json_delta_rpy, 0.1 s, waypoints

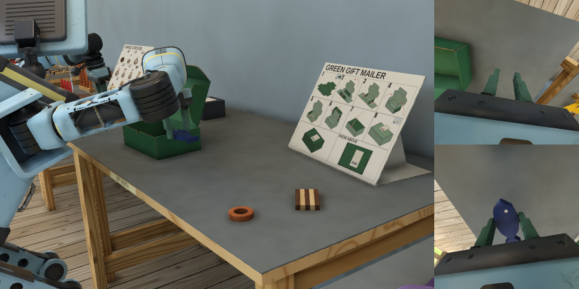R 481 -262 116, 4 -18 -98, 100 3 4, 48. L 451 260 152, 15 1 -99, 0 100 1, 30. Base. Camera -157 -1509 473, 50 82 -28, 84 -54 -6

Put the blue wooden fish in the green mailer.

{"right": {"position": {"x": 7.2, "y": 104.1, "z": 2.4}, "rotation": {"roll": 0.7, "pitch": -2.5, "yaw": 28.5}, "grip": 0.35}, "left": {"position": {"x": 0.1, "y": 0.0, "z": -0.1}, "rotation": {"roll": 0.1, "pitch": 0.4, "yaw": 0.1}}, "base": {"forward": 0.0, "left": -0.4, "turn_left": 0.0}}
